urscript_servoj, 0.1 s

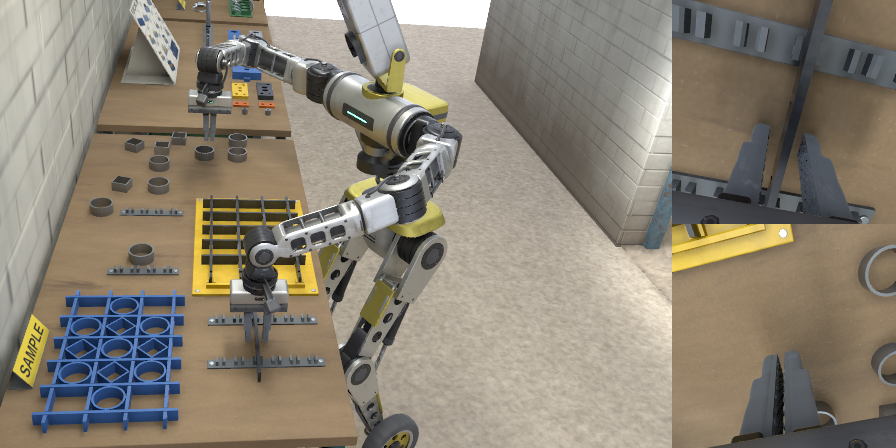R joints 86 84 -74 125 -83 100 -19, 325 -345 152, 0 0 -100, 87 -49 0, 4. L joints 93 34 -113 59 -77 73 83, 569 289 19, 0 0 -100, 87 -49 0, 24. Torso joints 399. Base. Camera 1223 1248 975, -56 -65 -51, -79 61 10
servoj([1.5092, 1.4694, -1.2885, 2.1807, -1.4492, 1.7540, -0.3355]) # right
rq_move(246) # right
servoj([1.6175, 0.6021, -1.9673, 1.0326, -1.3430, 1.2766, 1.4432]) # left
rq_move(200) # left
set_torso([0.399])
set_base([0.000, 0.000, 0.0000])

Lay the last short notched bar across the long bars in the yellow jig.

rq_move(239) # right
servoj([1.6143, 0.6011, -1.9631, 1.0230, -1.3349, 1.2808, 1.4330]) # left
rq_move(255) # left
